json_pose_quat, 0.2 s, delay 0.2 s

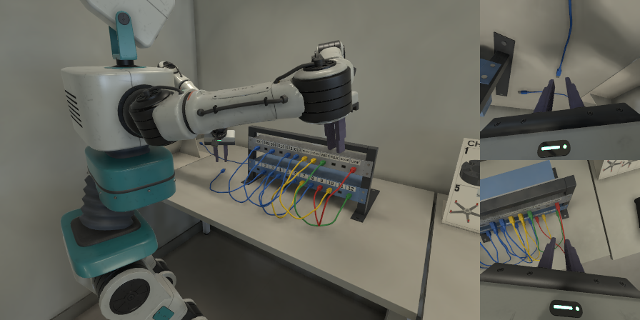R 534 -343 279, 25 -5 -97, -17 -99 0, 23. L 499 208 83, 31 39 -87, -79 62 0, 28. Base. Camera -152 -754 530, 58 73 -36, 78 -62 0
{"right": {"position": [0.534, -0.343, 0.279], "rotation": [0.012, 0.988, -0.084, 0.130], "gripper": 0.023}, "left": {"position": [0.499, 0.208, 0.083], "rotation": [0.231, -0.421, 0.870, 0.114], "gripper": 0.028}, "base": [0.000, 0.000, 0.000]}

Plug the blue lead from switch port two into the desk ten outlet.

{"left": {"position": [0.499, 0.207, 0.071], "rotation": [0.232, -0.420, 0.870, 0.114]}}
